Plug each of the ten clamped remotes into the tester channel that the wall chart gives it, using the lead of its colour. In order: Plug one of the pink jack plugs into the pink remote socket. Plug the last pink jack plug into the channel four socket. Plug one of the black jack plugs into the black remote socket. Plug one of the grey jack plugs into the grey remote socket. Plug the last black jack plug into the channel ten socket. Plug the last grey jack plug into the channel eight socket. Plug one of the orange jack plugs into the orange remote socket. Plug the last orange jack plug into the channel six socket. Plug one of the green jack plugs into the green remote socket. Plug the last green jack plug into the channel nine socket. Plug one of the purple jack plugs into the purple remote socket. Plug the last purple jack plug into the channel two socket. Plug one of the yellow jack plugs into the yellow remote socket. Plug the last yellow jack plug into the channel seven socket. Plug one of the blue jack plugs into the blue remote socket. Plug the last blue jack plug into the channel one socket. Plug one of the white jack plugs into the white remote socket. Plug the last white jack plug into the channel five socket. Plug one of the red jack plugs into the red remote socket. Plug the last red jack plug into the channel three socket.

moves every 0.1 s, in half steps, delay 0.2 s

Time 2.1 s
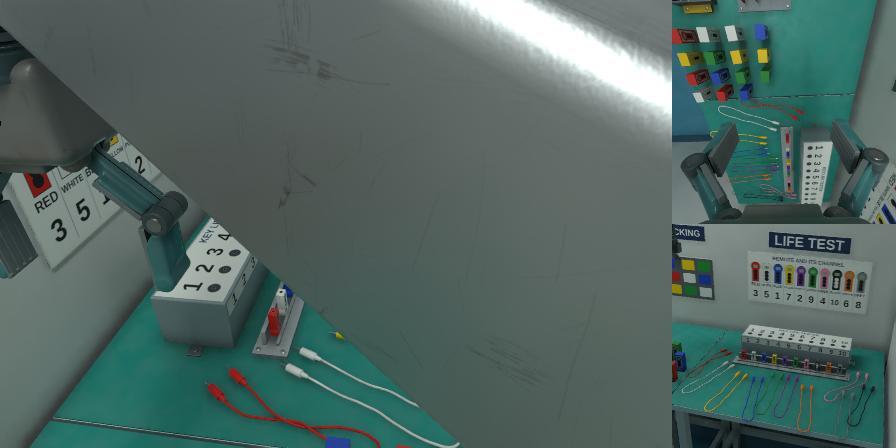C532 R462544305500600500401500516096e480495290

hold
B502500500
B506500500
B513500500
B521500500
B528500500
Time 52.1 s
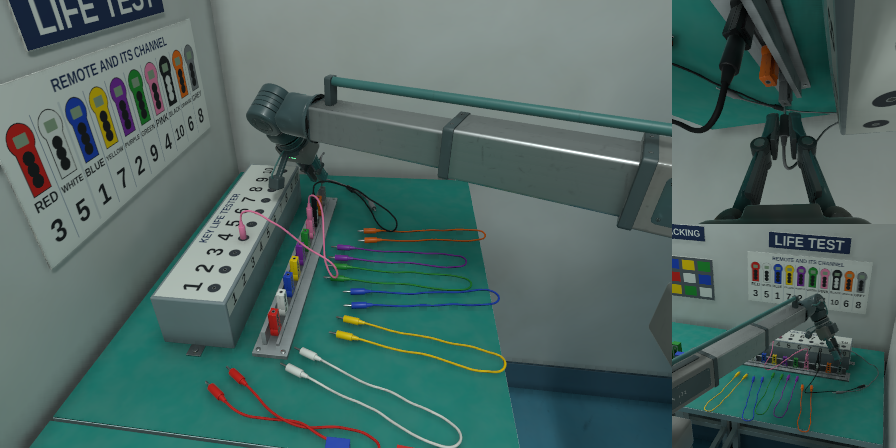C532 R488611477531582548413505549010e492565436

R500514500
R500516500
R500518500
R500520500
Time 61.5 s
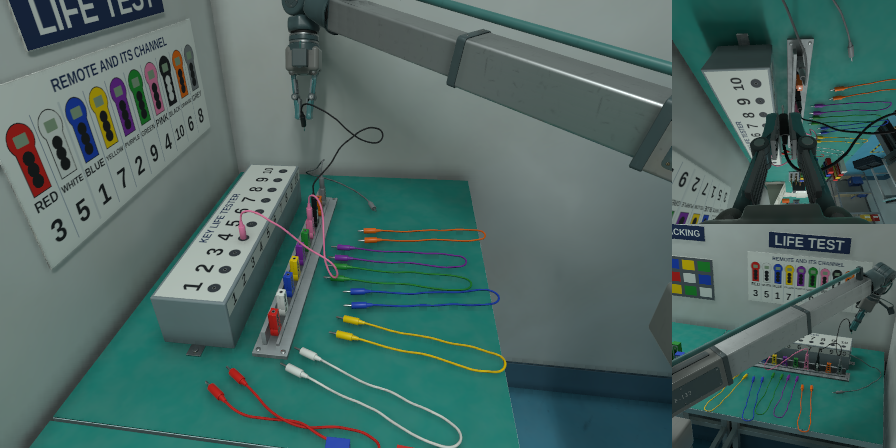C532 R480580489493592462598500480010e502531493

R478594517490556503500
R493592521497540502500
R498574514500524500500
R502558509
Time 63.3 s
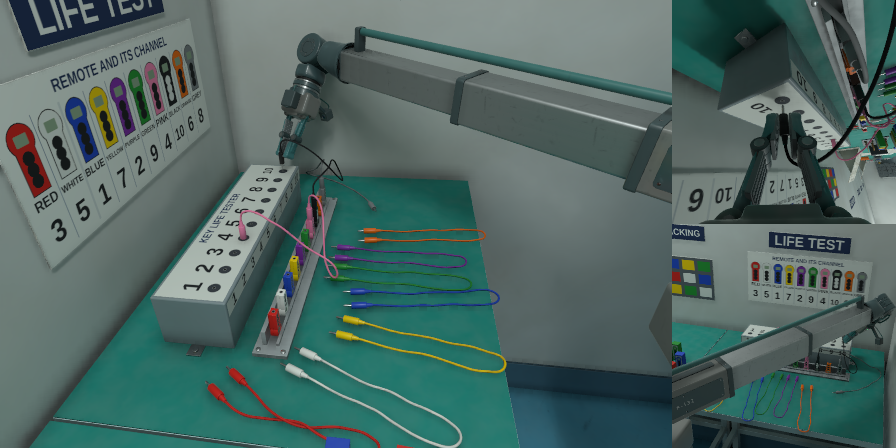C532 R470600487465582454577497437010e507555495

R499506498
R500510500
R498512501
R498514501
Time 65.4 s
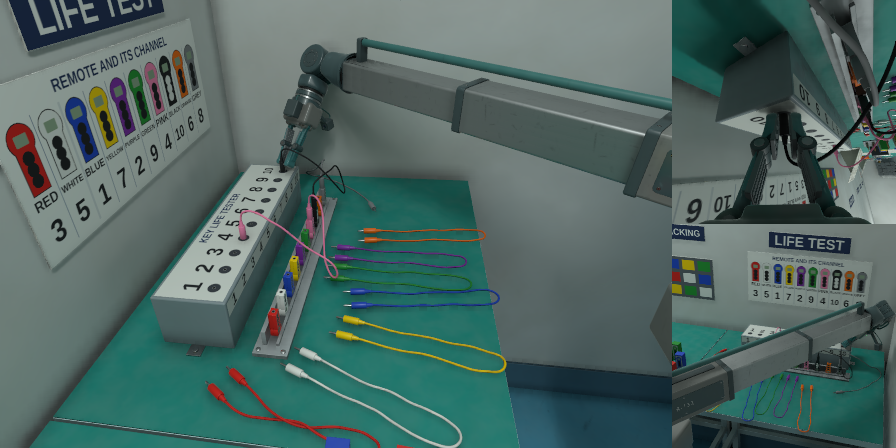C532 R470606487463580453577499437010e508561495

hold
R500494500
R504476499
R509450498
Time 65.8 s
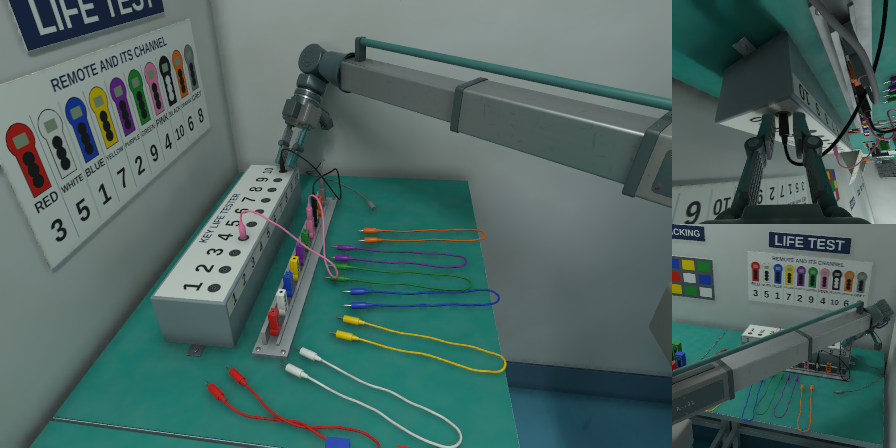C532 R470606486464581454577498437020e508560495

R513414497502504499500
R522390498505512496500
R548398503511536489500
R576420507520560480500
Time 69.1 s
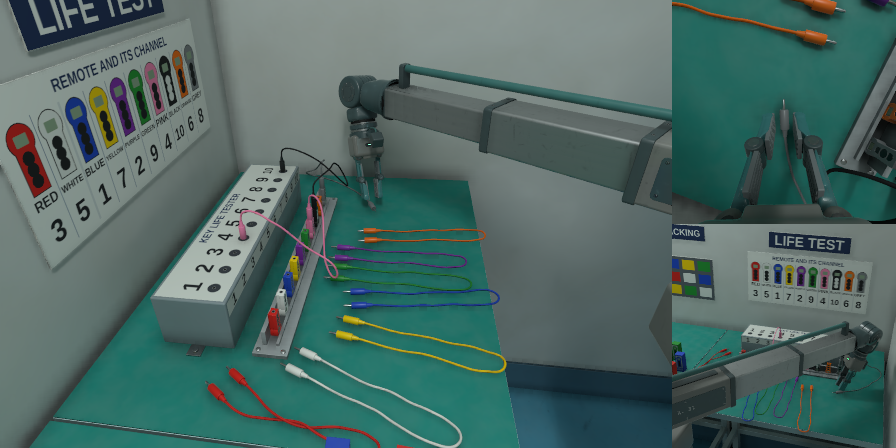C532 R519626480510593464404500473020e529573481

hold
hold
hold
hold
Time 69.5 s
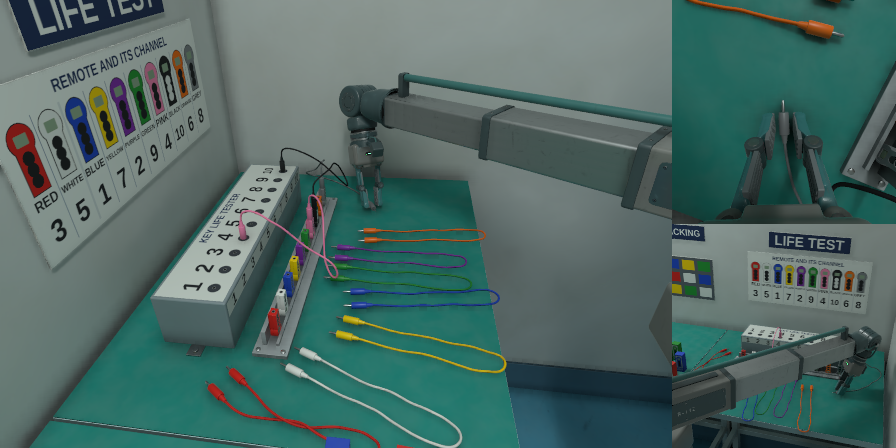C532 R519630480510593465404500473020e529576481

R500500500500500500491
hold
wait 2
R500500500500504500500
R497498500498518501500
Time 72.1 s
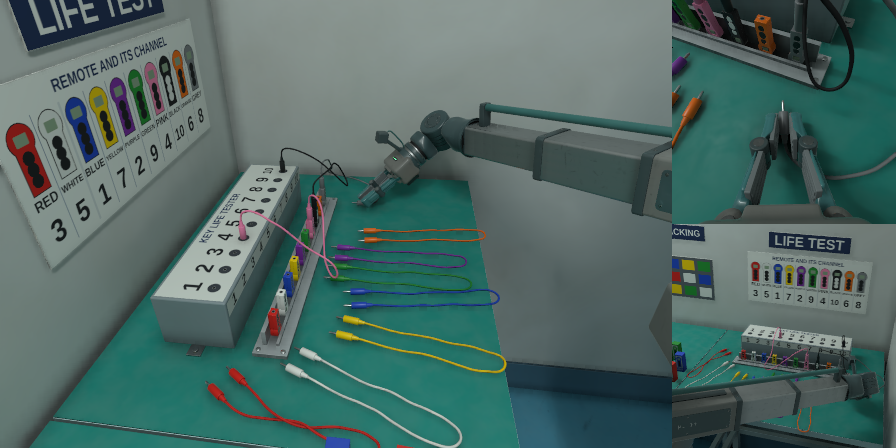C532 R516630483423560477472500596012e572591474

hold
hold
R500500500500500500494
R500500500500500500494
R500500500500500500494
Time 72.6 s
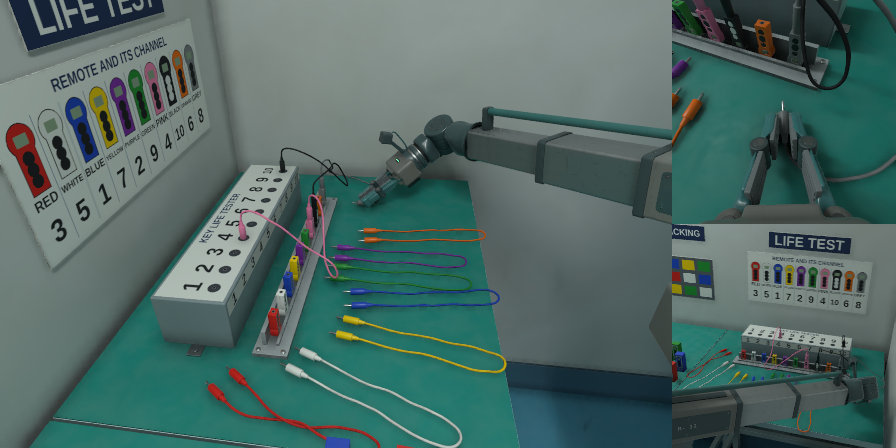C532 R516630483421557477472500596011e574594474

hold
hold
hold
R500488500500500497500
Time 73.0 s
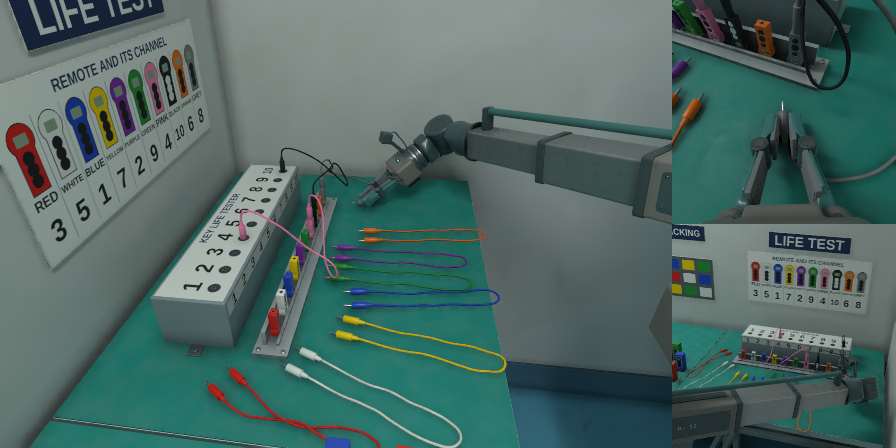C532 R516630483421557477472500596011e574594474

R500466500501500494500
R499436498505500484500
R496408498509500470500
R492386496515498451500
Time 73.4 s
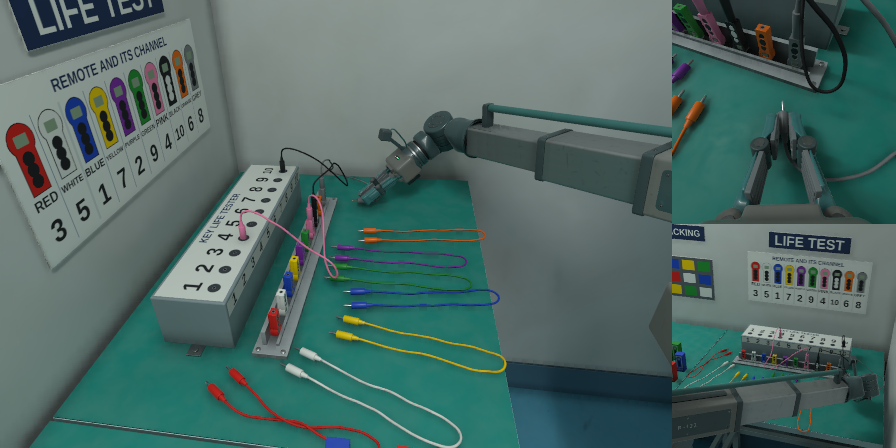C532 R516627483422559477472500596010e573592474

R485368497520496434500
R478356494526490419500
R468350495530482411500
R450358488536476406500
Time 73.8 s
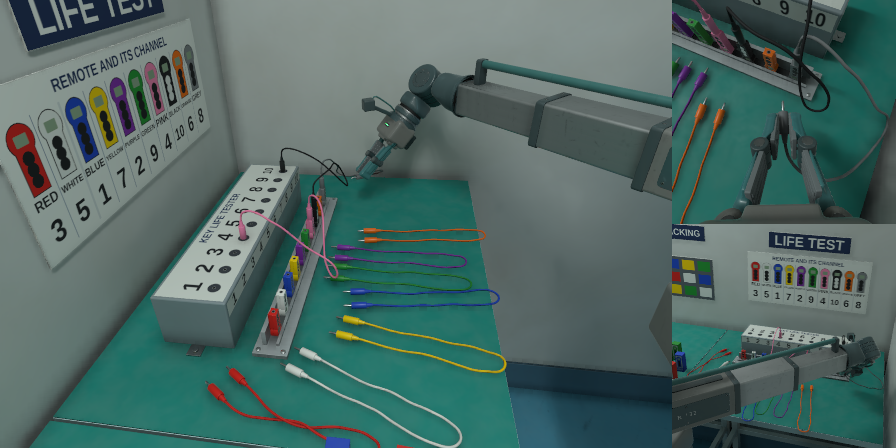C532 R515609482442580482471500596010e564568472

R427376478540470405500
R402404462544466407500
R380432449548462409500
R368458441552458414500
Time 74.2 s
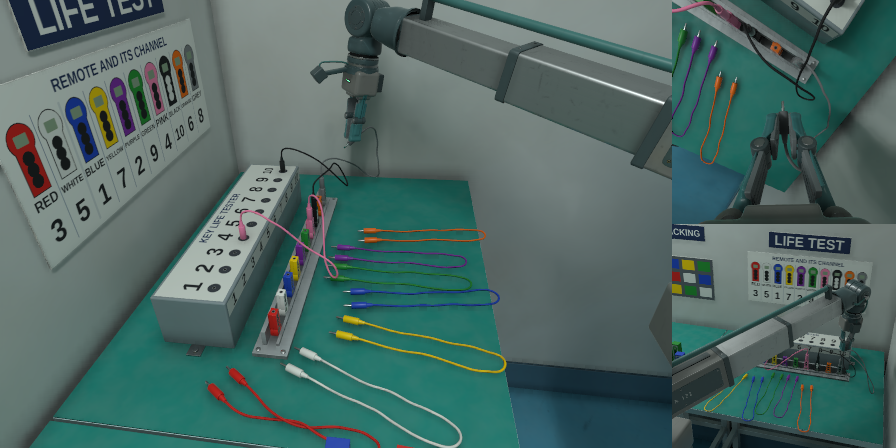C532 R506587480492600497458499591010e534537466

R360478434556456419500
R358492428558454427500
R357500424558452437500
R375524430547452453500
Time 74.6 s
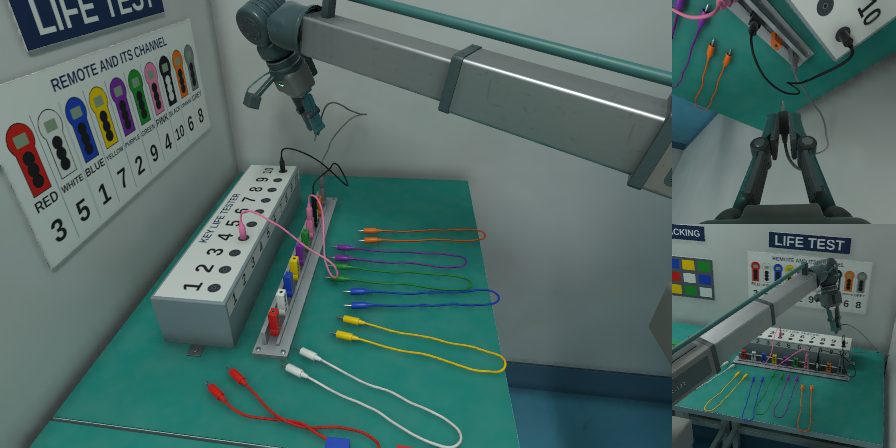C532 R485579470535589529437500578010e491532445

R400560443532454473500
R435590465516460488500
R465600481506468498500
R487590493500480500500
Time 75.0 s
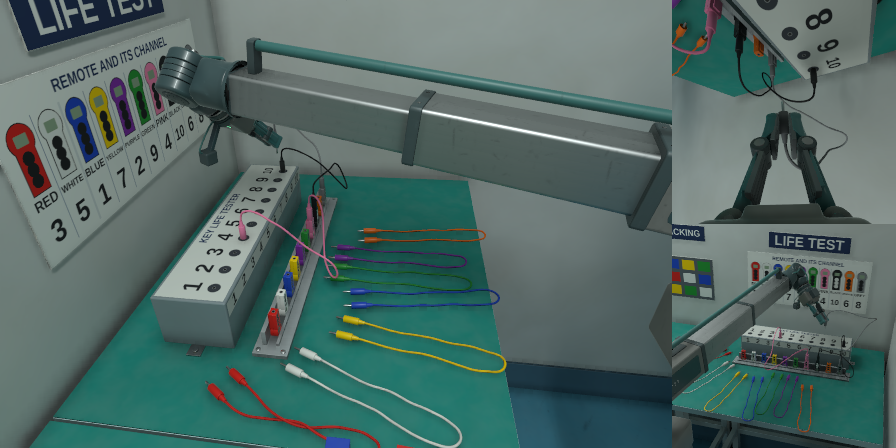C532 R465584459544567560419500559010e464546418

R496570495
R499548498498496501500
hold
hold
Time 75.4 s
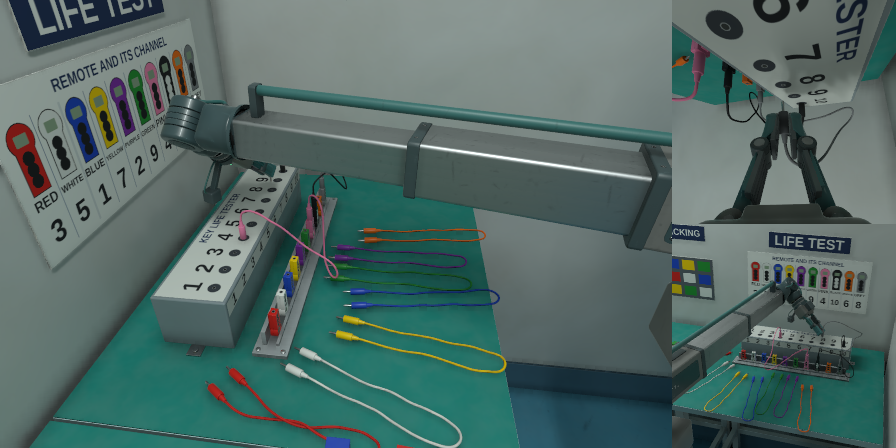C532 R462599458537566565413500549010e464561411

hold
hold
hold
hold
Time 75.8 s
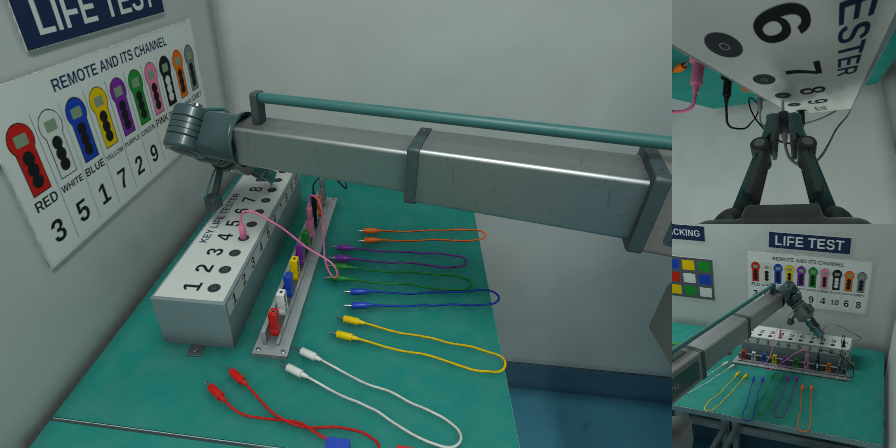C532 R462601458536567565413500549010e465564411

hold
hold
hold
R500502500
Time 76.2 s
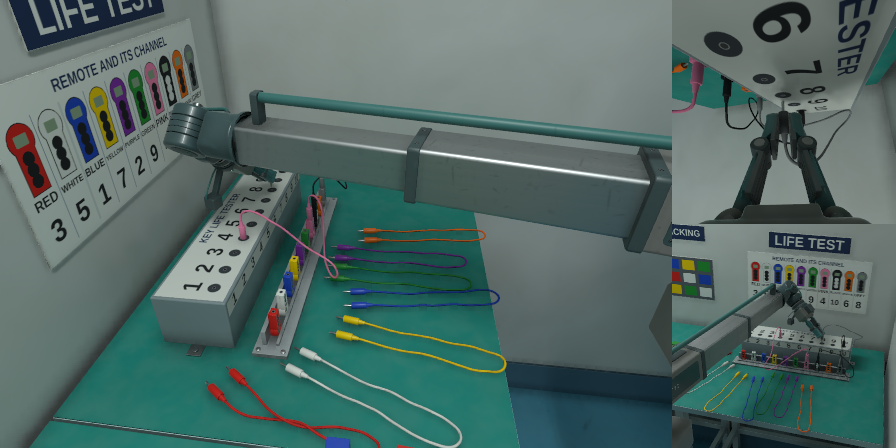C532 R462601458536567565413500549010e465563411

R500506503
R500510503
R500512503
R500512500
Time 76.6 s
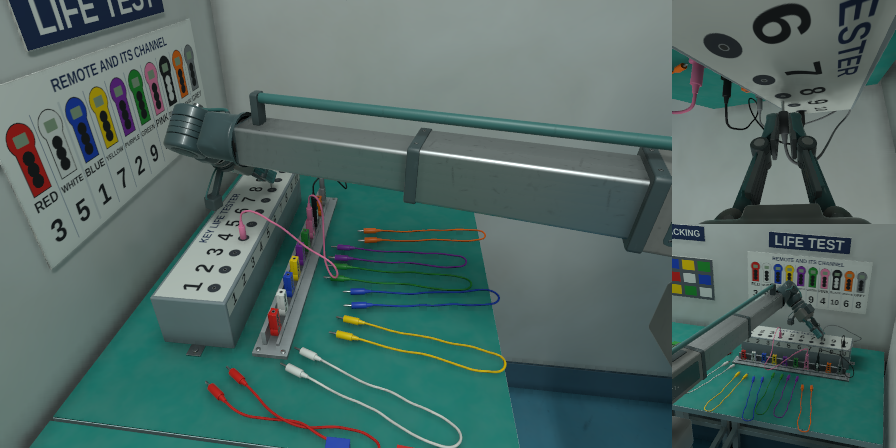C532 R462601458536567565413500549010e465564411

R500514500
R500514500
R500514500
R500516500
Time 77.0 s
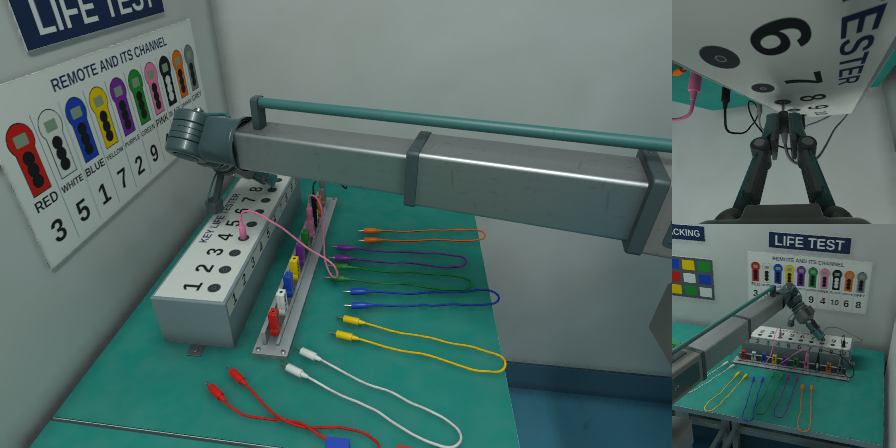C532 R462603458536566565413500549010e465566412

R500520500
R500522500
R500522500
R500526500
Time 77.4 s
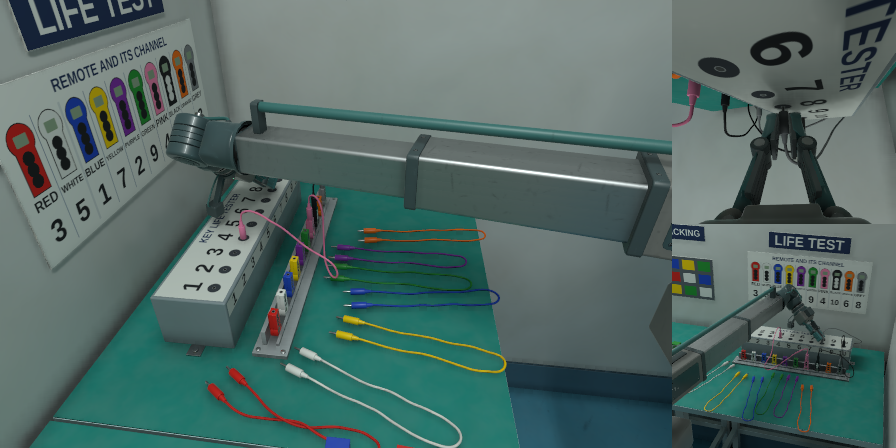C532 R462605458537566566413500549010e465567412

R500528500
R498528501
R498528501
R497502502497500500500
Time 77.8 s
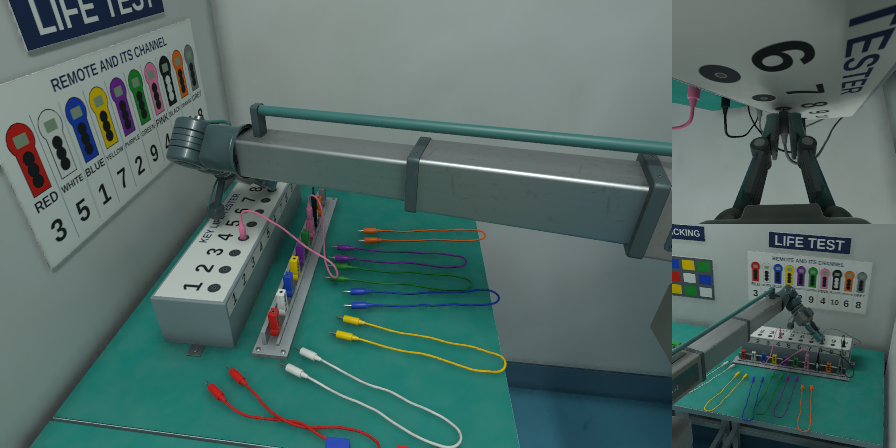C532 R462605458537565567413499549010e464569411

R498496501
hold
hold
R498496501
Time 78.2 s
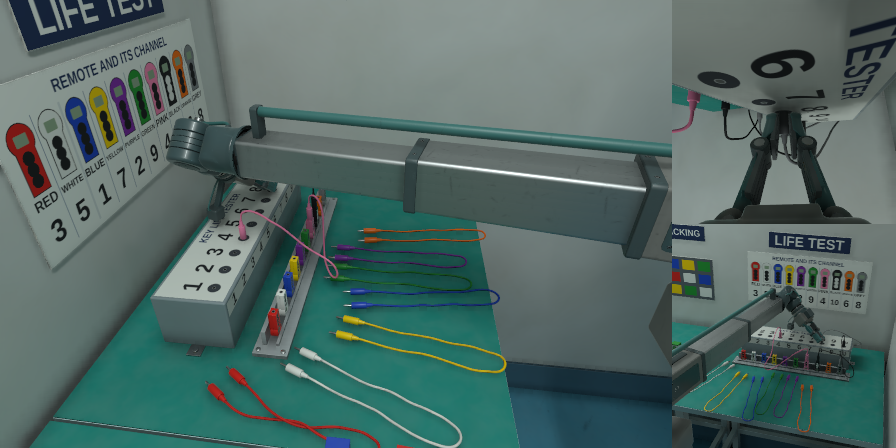C532 R462606458537566566413501549010e464569411

hold
R500500500500500500500
hold
hold
hold
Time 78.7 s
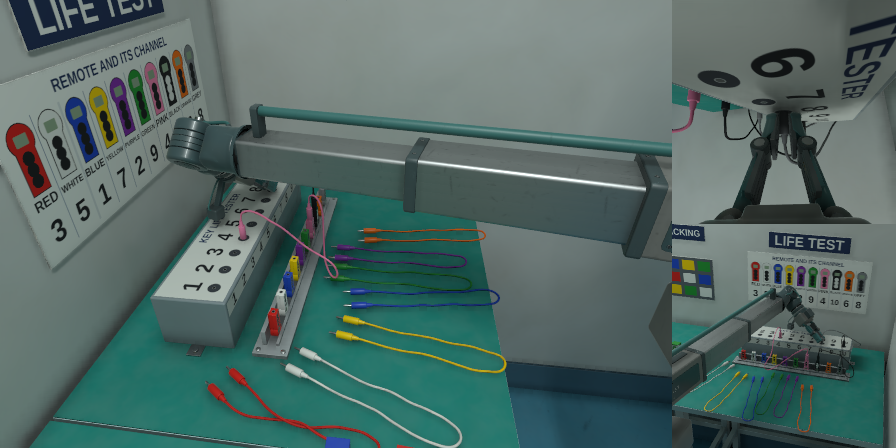C532 R462606458537566566413501549010e464569411

hold
hold
hold
hold
R500500500500500500510
R500500500500500500509
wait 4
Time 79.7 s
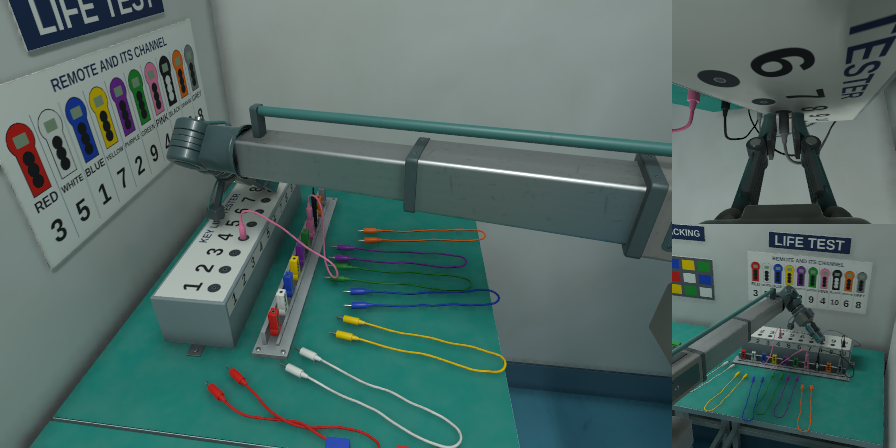C532 R462606458537566566413501549020e464569411

R499498498
R495478491498500501500
R491450482
R494412479495502504500
R507384479491506507500
R550392489474518518500
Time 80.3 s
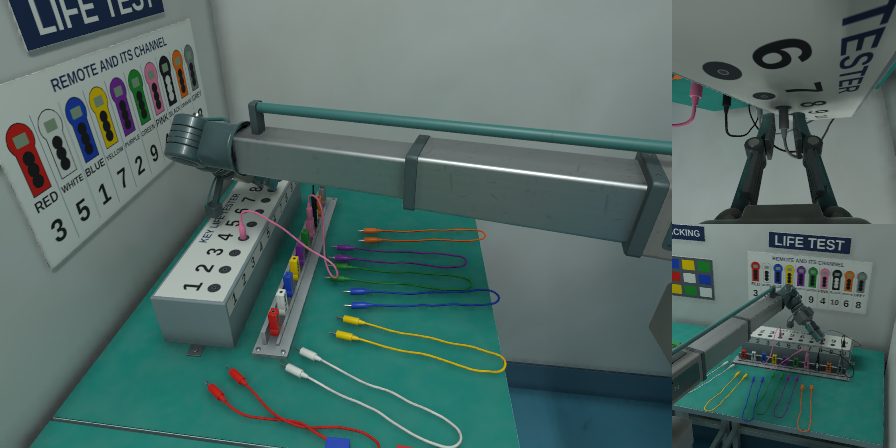C532 R462603457537566565413500549020e464566411

R598418495453532531500
R632454501439544545500
R647476500431552558500
R647490500433556567500
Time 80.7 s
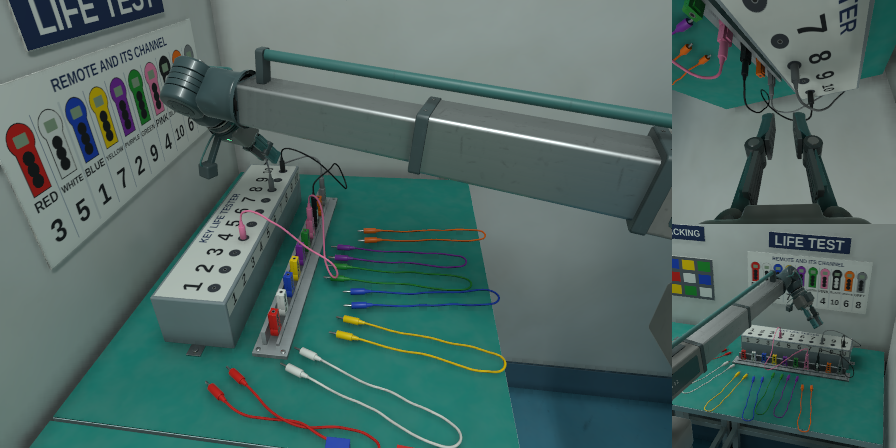C532 R467587454535577554417499556020e470546414

R644498500435558573500
R640508498442556578500
R637522497447556582500
R630544495453556587500
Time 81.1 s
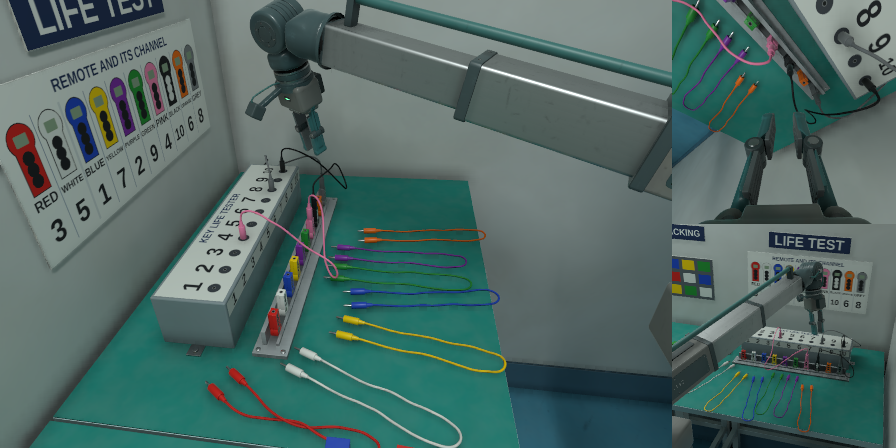C532 R491584455513598512438499578020e504532434

R622564494462556591500
R608588492470554589500
R592602492478552586500
R574604491486544574500
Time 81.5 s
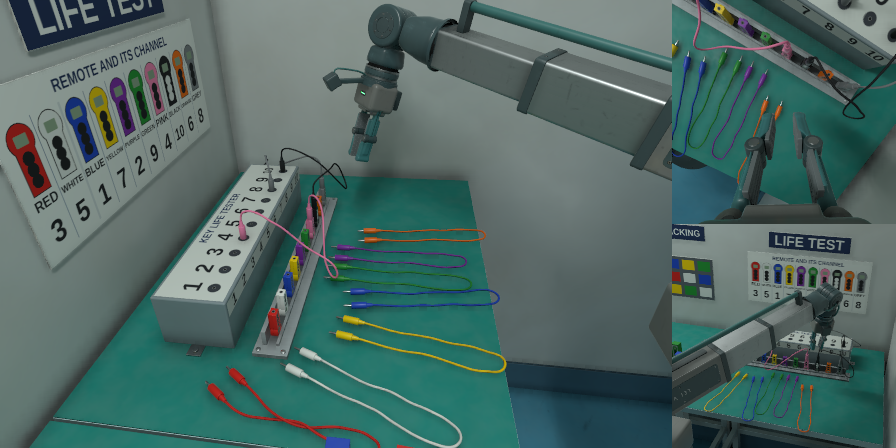C532 R513590454466593488466500594020e550541444

R556598494492538562500
R540580497496528544500
R527562499499520528500
R514538499499510516500
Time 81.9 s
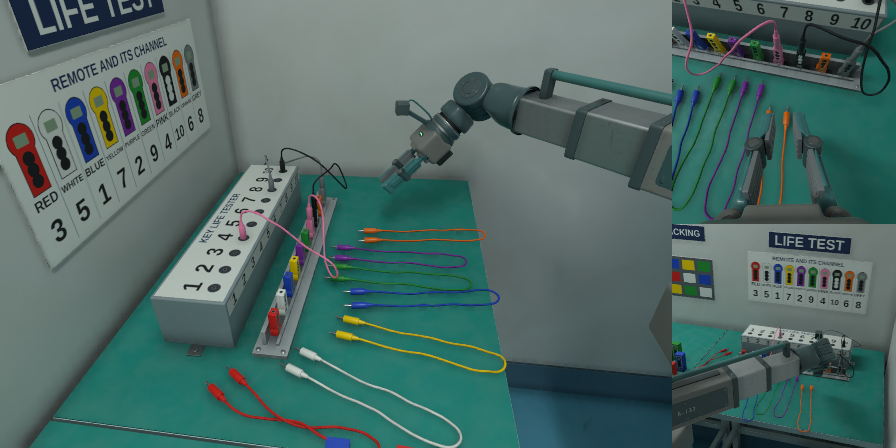C532 R527606453426567494492501600020e583568436

R507520499
hold
hold
hold
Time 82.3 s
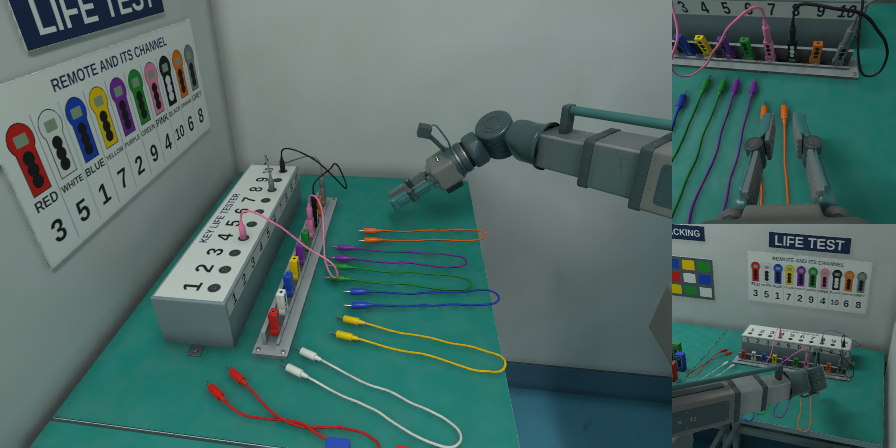C532 R530614452418557500501501600020e591580432

R479508499
R456518499502500499500
R438538498
R432554497
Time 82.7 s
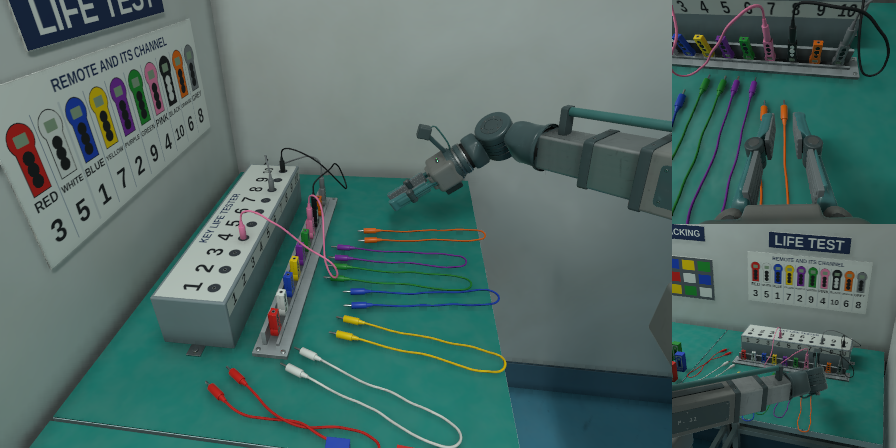C532 R529615452418557500501501600020e591580432

R450562498502500499500
R469564499
R488554501
R497542500
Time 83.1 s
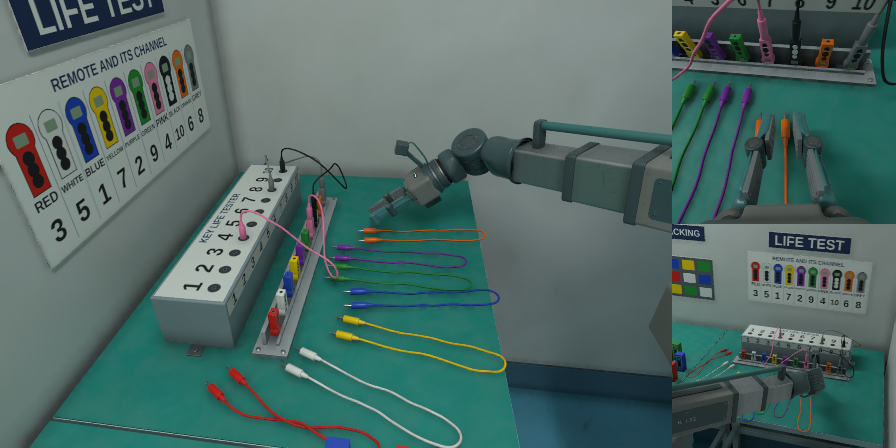C532 R519624452418557501501500600020e581586432

R500524500
hold
hold
hold
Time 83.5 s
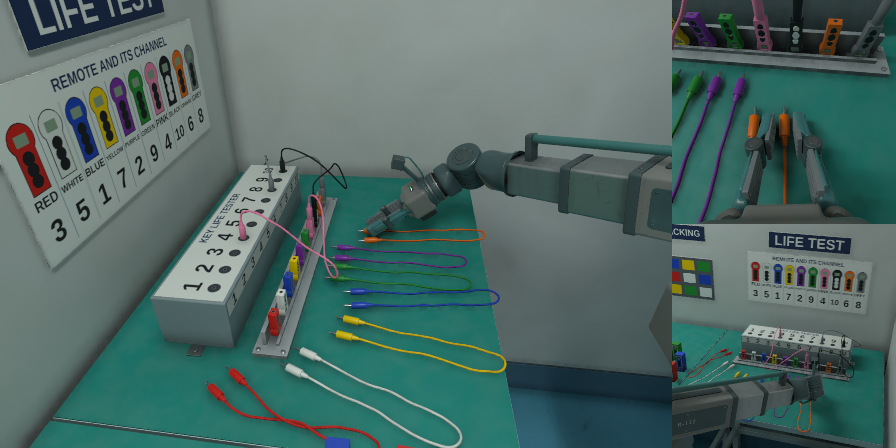C532 R518630452418557501501500600020e580593433

R500500500500500500480
hold
hold
hold
hold
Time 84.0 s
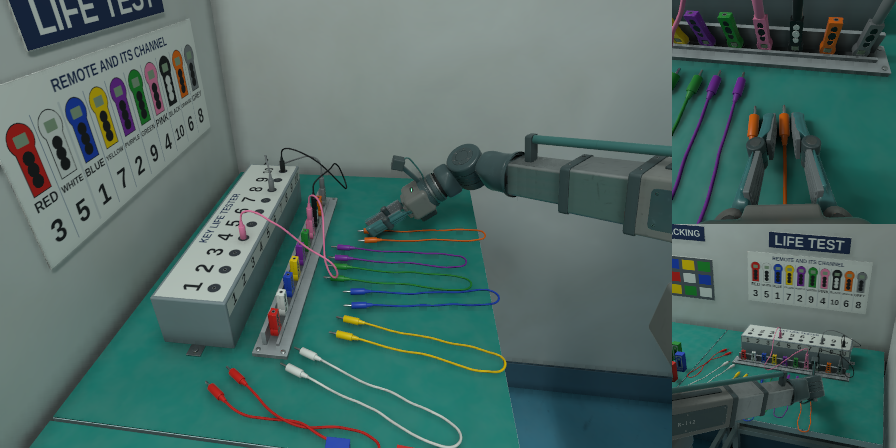C532 R518630452418557501501500600012e580593433

hold
R500496500
R500478500499500496500
R498454501499500488500
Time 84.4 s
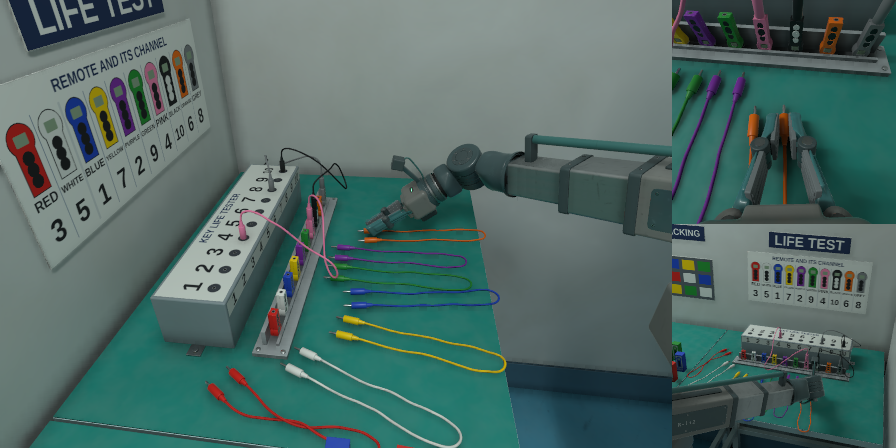C532 R518630452418557501501500600010e580593433

R496428501499500473500
R490408503501498456500
R485392509502492438500
R481382518504482424500
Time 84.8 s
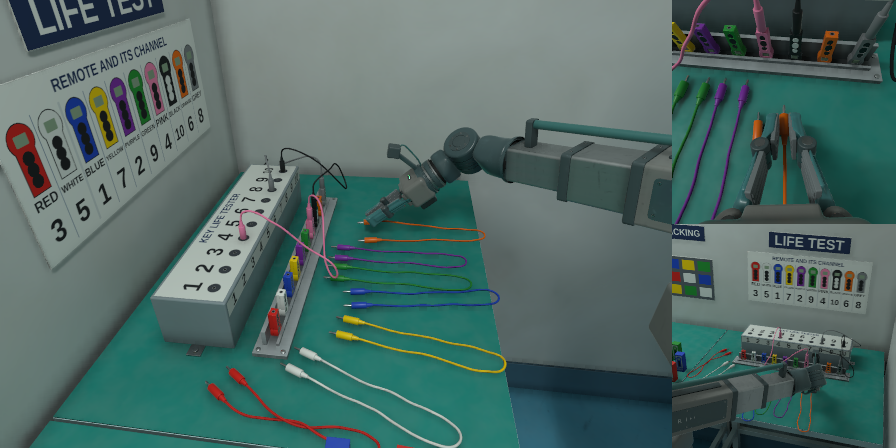C532 R518623452423564500500500600010e578586433

R476382528508470415500
R474388538513456412500
R467408549518446412500
R459426558523438416500
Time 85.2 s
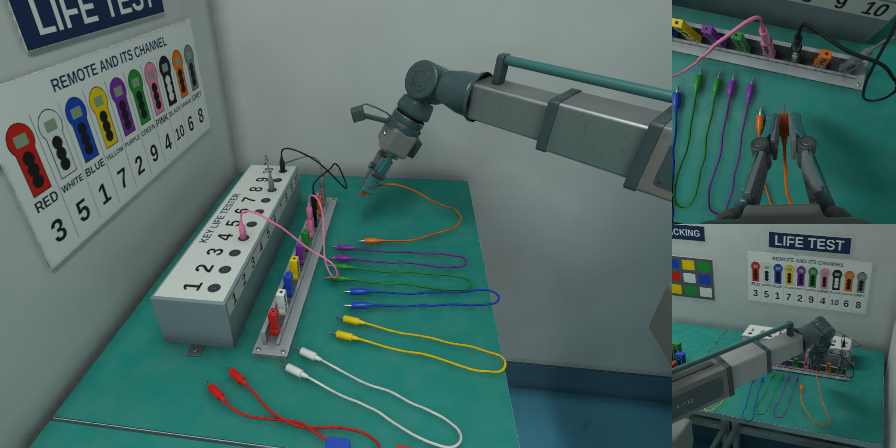C532 R515604455457590496489499599010e560559438

R448448560530434421500
R436462558534430426500
R424476546540428434500
R416488535545424440500
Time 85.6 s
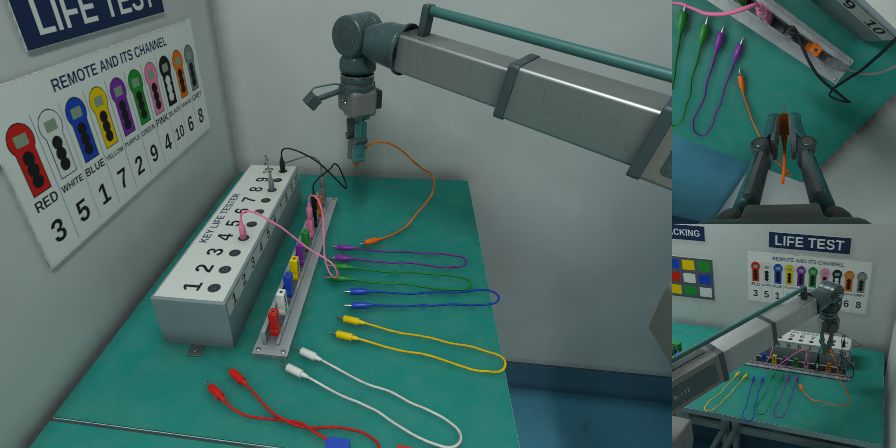C532 R508592464502600503455498589010e529540446

R409502517549422449500
R413520502549418459500
R434548483539418475500
R461574472523422487500
